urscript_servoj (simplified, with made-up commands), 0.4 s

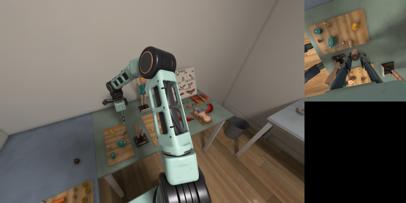R joints 15 46 33 92 -31 51 -61, 574 66 153, 2 -1 -100, 100 0 2, 26. Torso joints 360. Base. Camera -3 100 766, 70 -32 -64, -41 -91 0
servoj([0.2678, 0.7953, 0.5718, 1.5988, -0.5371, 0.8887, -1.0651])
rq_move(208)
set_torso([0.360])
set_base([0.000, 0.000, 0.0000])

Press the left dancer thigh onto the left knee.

servoj([0.5106, 0.5390, 0.6893, 1.8354, -0.4381, 0.9164, -1.1913])
rq_move(255)
